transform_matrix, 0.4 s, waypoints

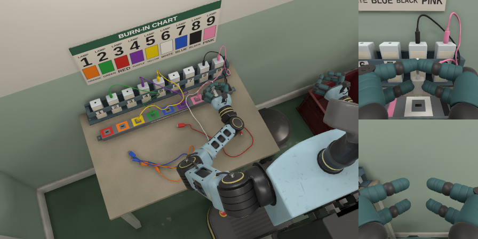R 419 -364 977, 100 0 -9, 0 -100 0, 21, tips 19 -19 109, 19 19 109, -19 19 109, -19 -19 109. L 586 50 912, 100 -1 -2, -1 -100 -1, 0, tips 19 4 108, 19 -6 108, -19 -13 108, -19 13 108. Base. Camera -35 433 2125, 39 -14 -91, -37 -93 -1
right matrix: 0.085 0.004 0.996 0.419 0.002 -1.000 0.004 -0.364 0.996 0.002 -0.085 0.977; gripper: 0.021; thumb: 0.019 -0.019 0.109; index: 0.019 0.019 0.109; middle: -0.019 0.019 0.109; ring: -0.019 -0.019 0.109
left matrix: 0.015 -0.013 1.000 0.586 -0.008 -1.000 -0.013 0.050 1.000 -0.008 -0.015 0.912; gripper: 0.000; thumb: 0.019 0.004 0.108; index: 0.019 -0.006 0.108; middle: -0.019 -0.013 0.108; ring: -0.019 0.013 0.108
base: 0.000 0.000 0.000

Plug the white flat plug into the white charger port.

right matrix: 0.085 0.005 0.996 0.420 0.002 -1.000 0.004 -0.363 0.996 0.002 -0.085 0.977
left matrix: 0.021 -0.010 1.000 0.587 -0.003 -1.000 -0.010 0.048 1.000 -0.003 -0.021 0.910; thumb: 0.019 -0.010 0.095; index: 0.019 0.014 0.087; middle: -0.019 0.007 0.088; ring: -0.019 -0.007 0.088
